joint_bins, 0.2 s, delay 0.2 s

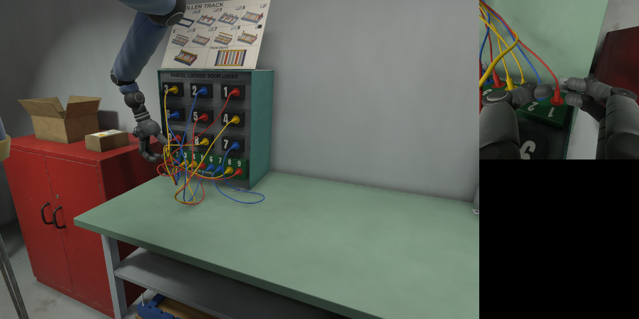R joints 90 -12 -123 62 -74 2 75, 837 162 99, 15 -27 -95, -1 96 -28, 22, tips 0 -23 159, 15 21 160, -15 21 160. Torso joints 855. Base. Camera -42 -608 464, 86 40 -31, 42 -91 1

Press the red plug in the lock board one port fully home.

126 128 127 124 129 128 125 28 128 131 128 128 125 128 128 125 128 128 128 128 128
